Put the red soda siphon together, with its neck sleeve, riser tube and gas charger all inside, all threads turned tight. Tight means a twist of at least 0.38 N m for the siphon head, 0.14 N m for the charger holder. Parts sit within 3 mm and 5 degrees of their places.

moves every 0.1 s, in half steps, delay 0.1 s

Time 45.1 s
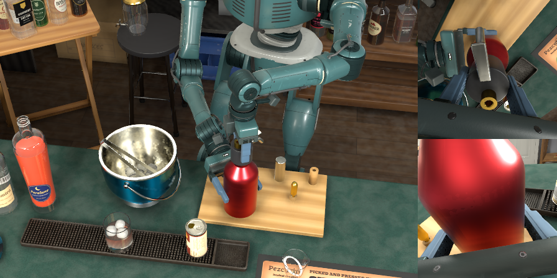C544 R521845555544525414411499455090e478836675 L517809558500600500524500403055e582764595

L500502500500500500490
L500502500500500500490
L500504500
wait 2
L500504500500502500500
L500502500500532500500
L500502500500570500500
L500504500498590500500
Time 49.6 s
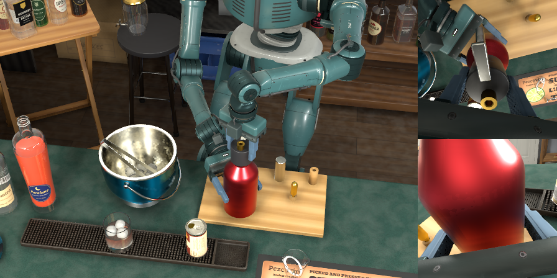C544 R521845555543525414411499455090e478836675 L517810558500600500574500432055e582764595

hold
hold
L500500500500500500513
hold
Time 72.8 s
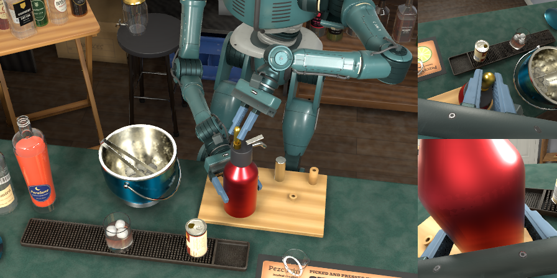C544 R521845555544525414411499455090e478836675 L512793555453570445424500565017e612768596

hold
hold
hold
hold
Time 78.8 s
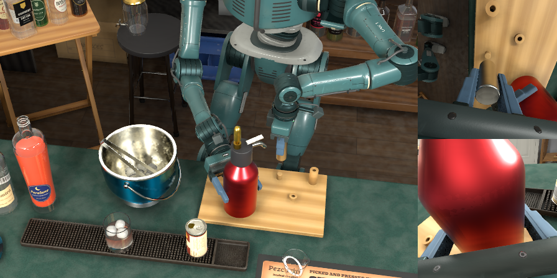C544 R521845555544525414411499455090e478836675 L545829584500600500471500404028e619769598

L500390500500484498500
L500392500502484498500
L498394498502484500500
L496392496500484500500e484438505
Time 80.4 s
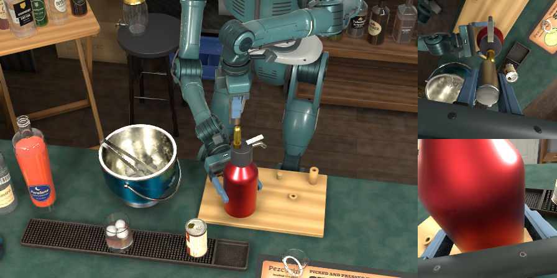C544 R521845555544525414411499455090e478836675 L510774557500600501514501401028e562740607

hold
hold
L500502500
L504504502
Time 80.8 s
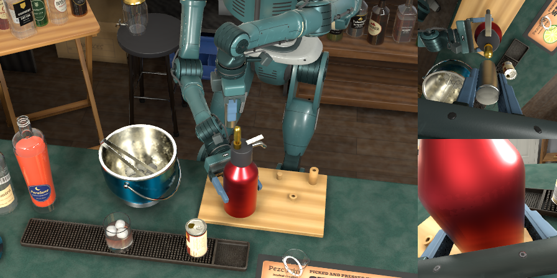C544 R521845555544525414411499455090e478836675 L509775556500600500514500401028e561740607

L516508505
L524516507500498502500
L520532507500496502500
L512544505
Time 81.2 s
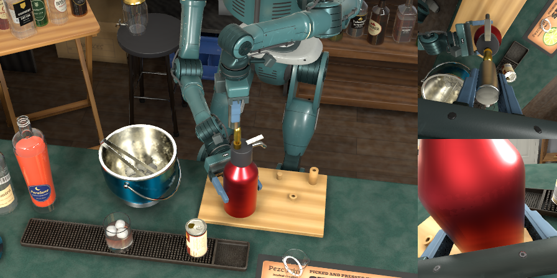C544 R521845555544525414411499455090e478836675 L512777557500600500515500401028e569739604

L504550502500496500500
L502550500
L500542500500498500500
L500528500
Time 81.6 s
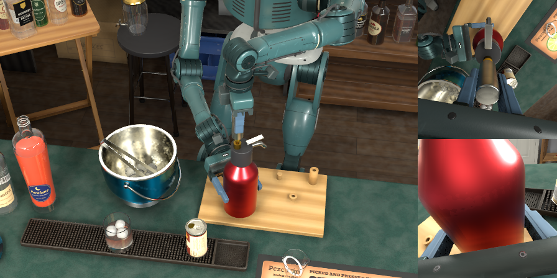C544 R521845555544525414411499455090e478836675 L514787557500600500518500402028e575743600

L500514500
L500502500500498500500
hold
hold
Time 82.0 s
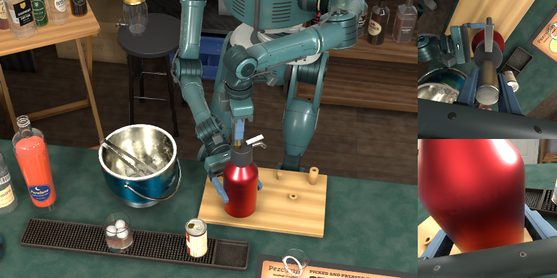C544 R521845555544525414411499455090e478836675 L514791557500600500519500402028e576744600

hold
L500500500
hold
L500502500
L500504500
L500508500
L500510500
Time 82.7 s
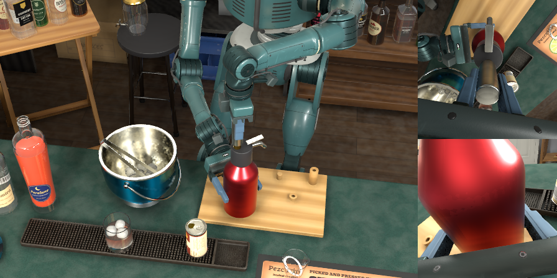C544 R521845555544525414411499455090e478836675 L514792558500600500519500402028e576744600

L500510500
L500512500
L500512500
L498512502
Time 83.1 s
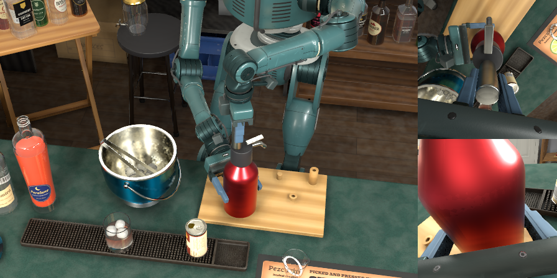C544 R521845555544526414411499455090e478836675 L514794557500600499519500402028e576745599

L498516500
L498522500
L500500500
hold
hold
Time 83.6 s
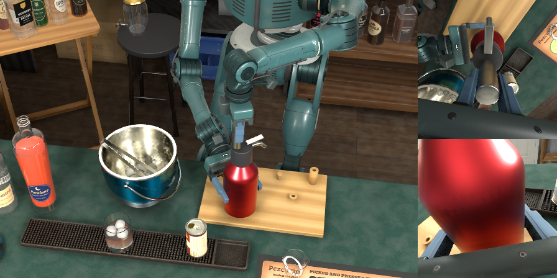C544 R521845555544526414411499455090e478836675 L514794557500600499519499402028e576745599

hold
hold
hold
L498502500502522500500
L498502502502558500500
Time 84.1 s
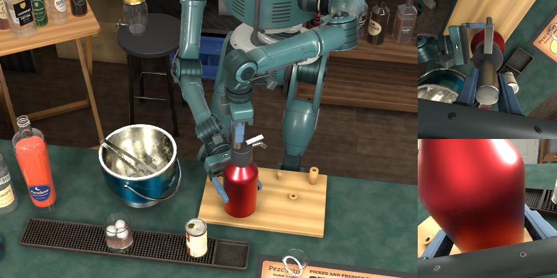C544 R521845555544526414411499455090e478836675 L514794557500600499519500402028e576745599

L498502502500584500500
L500504502500592500500
L500502500500590500500
L500504500500592500500
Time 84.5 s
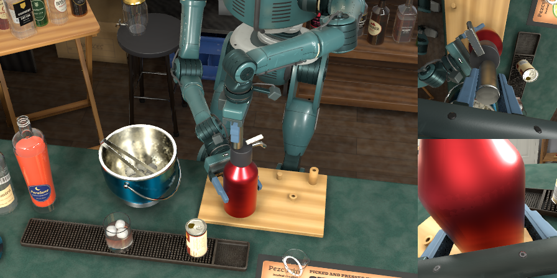C544 R521845555544525414411499455090e478836675 L514794558500600500464500407028e576747599

L500504500500592500500
L500502500498590500500
L500502500498592500500
L500502500498592500500
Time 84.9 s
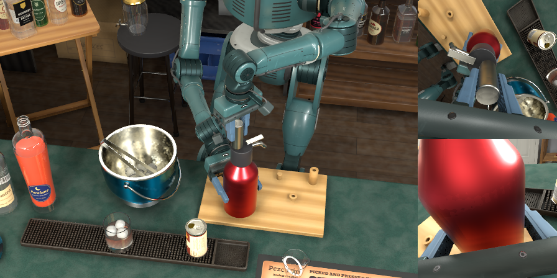C544 R521845555544525414411499455090e478836675 L514794558500600500413500451028e576748599

L498502500498590502500
L498502500498592502500
L498502498498592502500
L498504498498592502500
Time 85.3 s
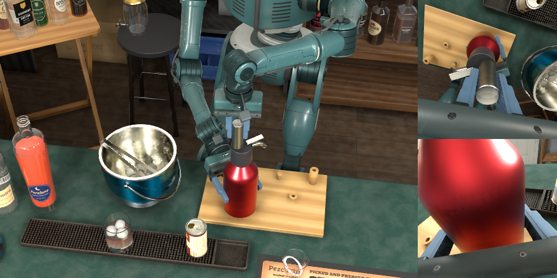C544 R521845555543525414411499455090e478836675 L514794558501600500402501518028e576749598

L498504498498592502500
L498502498498592504500
L498502498498590504500
L498502500500590504500
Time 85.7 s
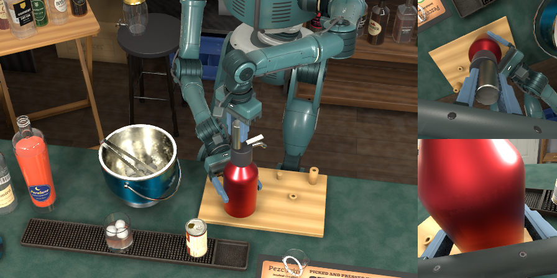C544 R521845555543526414411499455090e478836675 L514794558501600500437501577028e576750598

L498502500500592504500
L498502500500592504500
L498502500500592504500
L498504500500592502500
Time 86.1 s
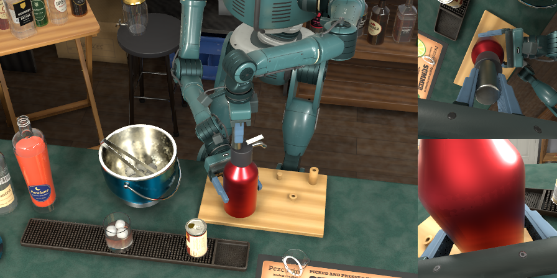C544 R521845555543526414411499455090e478836675 L514794557501600500500500600028e576751598

L498502500500592502500
L498504500500590502500
L498502498502590502500
L498502498502592502500
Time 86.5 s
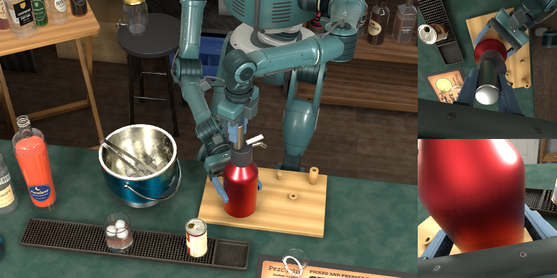C544 R521845555543525414411499455090e478836675 L514794557501600499571500570028e576752598

L498502500500590502500
L498502500500590502500
L498502500502592502500
L498502500500592502500
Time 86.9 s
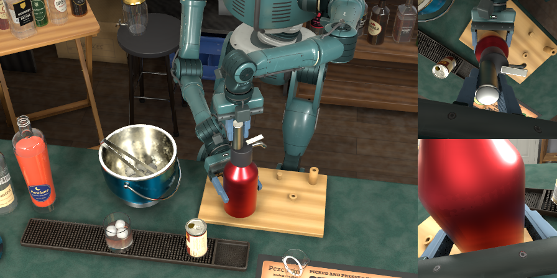C544 R521845555543526414411499455090e478836675 L514794557501600500598499518028e576752597

L498502500500592502500
L498504500502592502500
L498504500502578502500
L498504500500542502500
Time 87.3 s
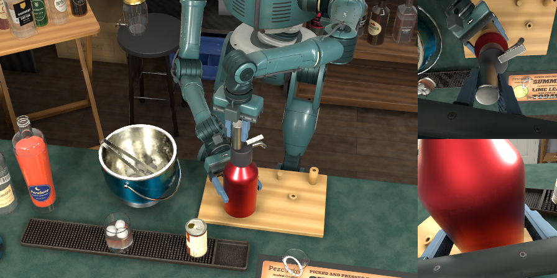C544 R521845555544526414411499455090e478836675 L514794557501600500587499450028e576753597

hold
hold
L500500500500500500500
hold
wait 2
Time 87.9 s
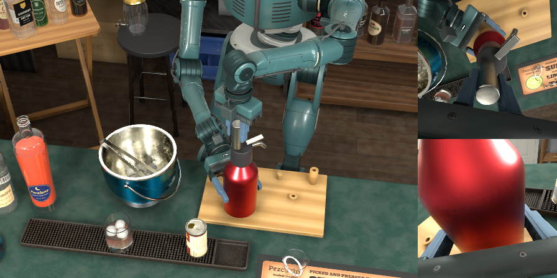C544 R521845555544526414411499455090e478836675 L514794557501600500576499434028e576753597

L500500500500500500514
hold
hold
hold
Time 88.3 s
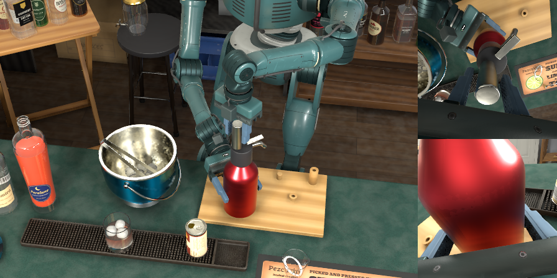C544 R521845555544526414411499455090e478836675 L514794557501600500575499434042e576753597

L500500500500498500500
L500500500502468502500
L500502500502422502500
L500502500500396500500
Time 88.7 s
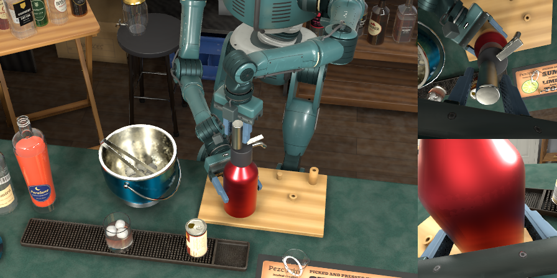C544 R521845555544526414411499455090e478836675 L514794557500600500586500449042e576753597

L500502502500388500500
L500500500500386500500
L500500498502388500500
L500500500502388500500
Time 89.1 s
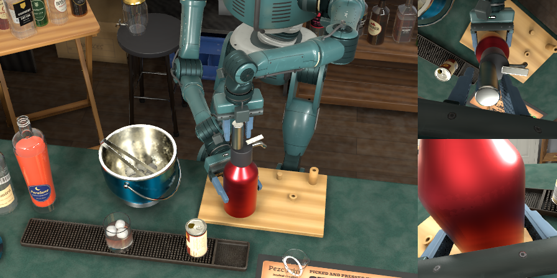C544 R521845555544526414411499455090e478836675 L514795557500600500591500541042e576753597

L500500500500388500500
L500500500500386500500
L500500500502388500500
L500500500502386500500
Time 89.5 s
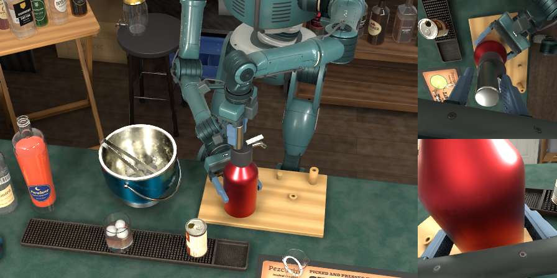C544 R521845555544526414411499455090e478836675 L514795557500600500539500592042e577753597

L500500500500386500500
L500500500500388500500
L502500500500388500500
L500500500502386500500
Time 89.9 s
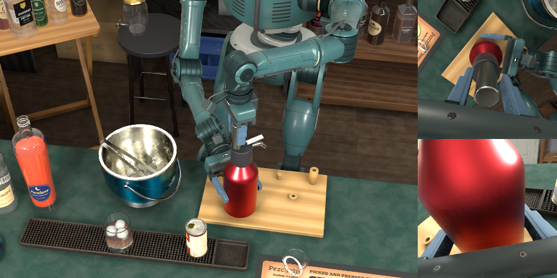C544 R521845555544526414411499455090e478836675 L514795557500600500456500590042e577752597

L500500500502386500500
L500500500500388500500
L500500500500388500500
L500500500502388500500
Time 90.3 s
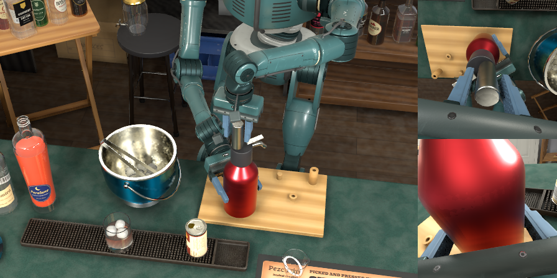C544 R521845555544526414411499455090e478836675 L514795557500600500403500525042e577752597

L500500500502388500500
L500500500502386498500
L500500500502386498500
L500500500500388500500
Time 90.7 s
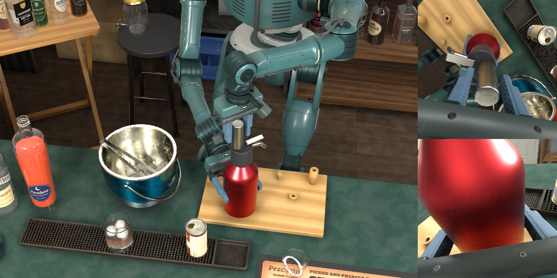C544 R521845555544526414411499455090e478836675 L514795557500600500425501434042e576751598

L500500500500388500500e502488502
L500500500502388500500
L500500500500388500500
L500500500500418500500
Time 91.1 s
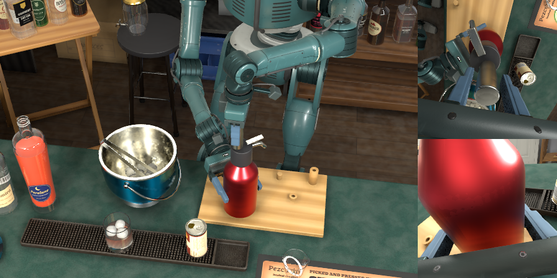C544 R521845555544526414411499455090e478836675 L514795557500600500490500400042e577749598

L500500500502464500500
hold
hold
L500500502500502500460
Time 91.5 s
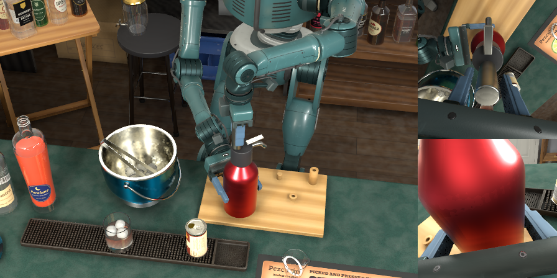C544 R521845555544526414411499455090e478836675 L514795557500600500517500401042e576749598

L500500502500500500460
L500500500500500500463
hold
hold
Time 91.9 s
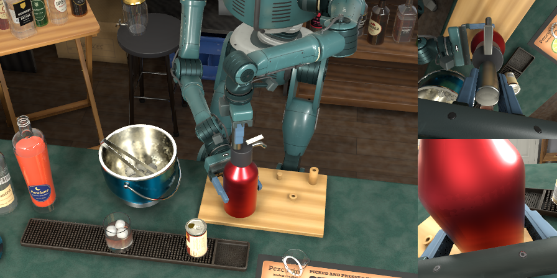C544 R521845555544526414411499455090e478836675 L514795557500600500517500401028e577749598

L500502500500500500500
hold
L500504500
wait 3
L500502500500524500500
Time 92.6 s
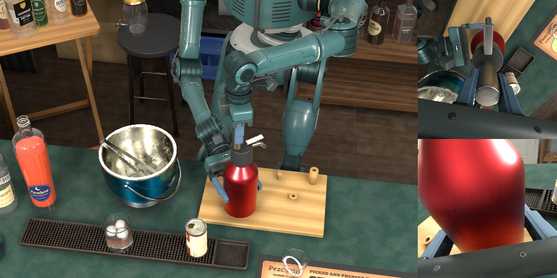C544 R521845555544526414411499455090e478836675 L514795557500600500517500401028e577749598

L500502500500562500500
L500502500500584500500
L500504500500590500500
L500502500498592500500
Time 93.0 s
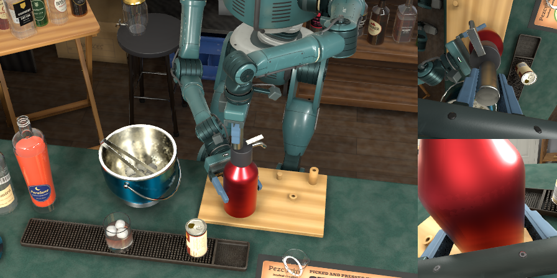C544 R521845555544526414411499455090e478836675 L514795558500600500461500408028e576750598

L500502500498592500500
L500502498500592500500
L500502498498590500500
L500502500498590502500
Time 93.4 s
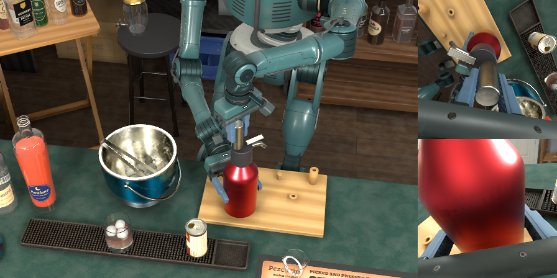C544 R521845555544526414411499455090e478836675 L514795558501600501415501447028e576750598

L500502498498590502500
L498502498498592502500
L498502498498586502500
L498502498498564502500
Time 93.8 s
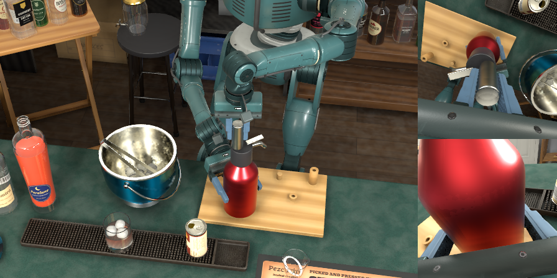C544 R521845555544526414411499455090e478836675 L514795558501600500401501512028e576751598

L498502498498542502500
L498502498500532502500
L498502498500530502500
L498502500498530502500
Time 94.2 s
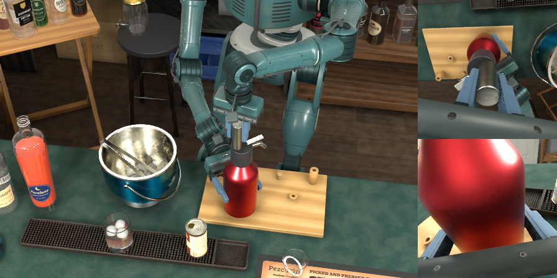C544 R521845555544526414411499455090e478836675 L514795557501600500410501544028e576752598

L498502500498530502500
L498502498500530502500
L498502498500530502500
L498502500498530502500
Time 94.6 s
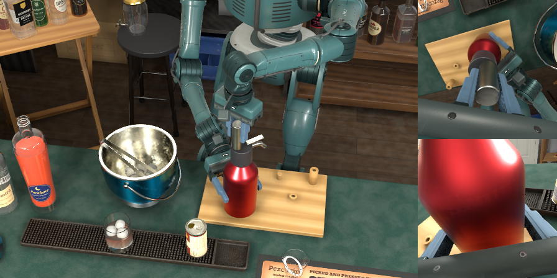C544 R521845555544526414411499455090e478836675 L514795558501600500423501563028e576752598

L498502500498530502500
L498502498500530502500
L498502498500530502500
L498502500500532502500
